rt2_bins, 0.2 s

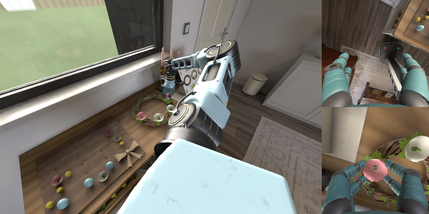R 268 -658 86, 0 0 -100, -6 100 0, 37, tips 19 -26 130, 19 27 131, -19 26 130, -19 -27 130. L 345 305 283, 0 0 -100, 0 -100 0, 112, tips 19 66 131, 19 -66 131, -19 -66 131, -19 66 131. Base. Head -67 45. Camera 83 -76 582, 27 -65 -71, -92 -39 0

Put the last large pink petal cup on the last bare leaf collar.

0 128 128 122 128 128 128 205 128 128 128 128 128 128 128 128 128 128 128 128 128 128 128 128 128 128 0 128 128 128 128 128 128 128 128 128 128 128 128 128 128 128 128 128
